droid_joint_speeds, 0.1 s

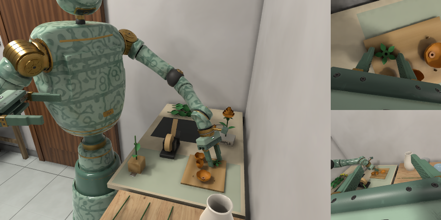R joints -22 34 53 137 -88 70 -55, 344 -343 399, 77 64 -7, 64 -77 -5, 110. L joints 58 22 -74 61 -150 62 15, 612 165 23, 41 -9 -91, -21 -98 0, 52. Torso joints 392. Base. Camera 879 -581 626, -52 74 -42, 82 58 -1

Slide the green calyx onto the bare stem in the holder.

[0.00, 0.00, 0.00, 0.00, 0.00, 0.00, 0.00, 0.00, 0.00, -0.01, -0.01, -0.01, -0.01, 0.00, 0.00, 0.54, 0.000, 0.000, 0.000, 0.00]
